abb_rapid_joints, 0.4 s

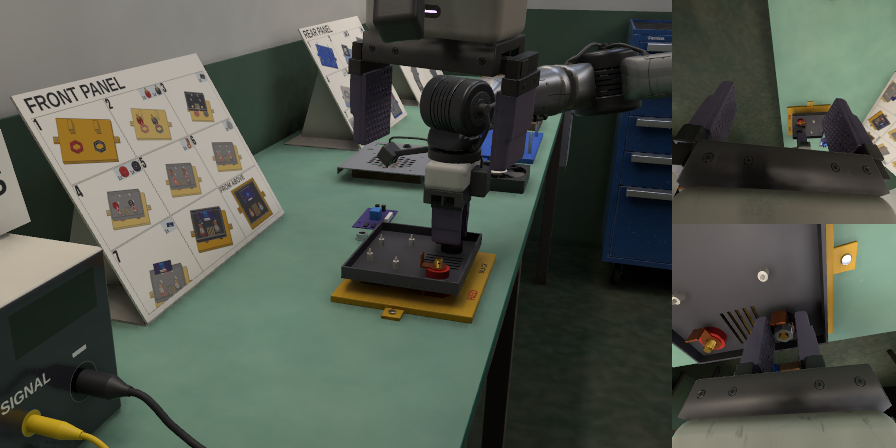R joints 64 59 -70 107 -103 91 66, 490 -325 59, 0 0 -100, -34 -94 0, 26. L joints 104 30 -87 90 104 -97 123, 547 114 294, 1 -5 -100, 87 -49 4, 94. Torso joints 239. Camera 585 619 410, 6 -94 -34, -100 -7 0
T_ROB_R: MoveAbsJ [64.2,58.8,-70.1,107.4,-103.2,91.4,65.9], vmax, fine, tool0;
T_ROB_R: g_MoveTo 25.6;
T_ROB_L: MoveAbsJ [104.5,29.5,-87.0,90.5,103.5,-97.1,123.1], vmax, fine, tool0;
T_ROB_L: g_MoveTo 94.0;
Set_torso [238.9];

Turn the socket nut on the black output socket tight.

T_ROB_R: MoveAbsJ [64.8,59.6,-71.5,109.3,-103.1,90.6,67.3], vmax, fine, tool0;
T_ROB_R: g_MoveTo 23.2;
T_ROB_L: MoveAbsJ [104.4,29.5,-87.0,90.6,103.5,-96.9,123.2], vmax, fine, tool0;
Set_torso [240.1];
